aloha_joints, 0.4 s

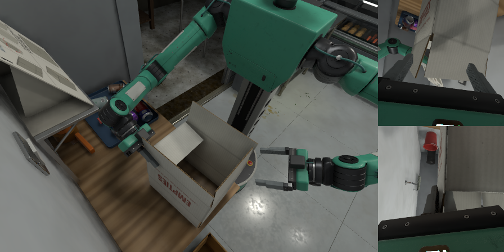R joints 51 14 -37 75 91 -78 -74, 675 23 1072, -8 87 -49, -95 -22 -24, 10. L joints 46 90 -59 127 135 -31 -62, 469 277 1126, 37 -81 -46, 91 41 1, 104. Torso joints 736. Base. Camera 855 268 1667, -48 -37 -79, -69 72 9
[0.802, 1.575, -1.024, 2.221, 2.350, -0.544, -1.088, 0.95, 0.886, 0.246, -0.642, 1.311, 1.589, -1.368, -1.292, 0.09, 0.736, 0.000, 0.000, 0.000]

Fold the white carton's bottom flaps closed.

[0.802, 1.574, -1.024, 2.221, 2.349, -0.544, -1.088, 0.95, 0.878, 0.244, -0.641, 1.301, 1.590, -1.365, -1.330, 0.05, 0.736, 0.000, 0.000, 0.000]
